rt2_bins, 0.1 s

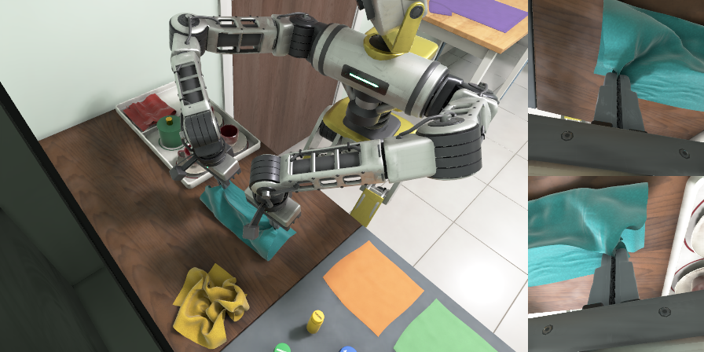R 431 -156 82, -23 2 -97, -4 -100 -1, 2. L 438 13 82, -23 1 -97, -4 -100 0, 2. Base. Camera 813 236 750, -53 -38 -76, -63 78 5

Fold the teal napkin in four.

0 124 127 122 128 121 128 243 123 128 123 127 120 129 255 128 128 128
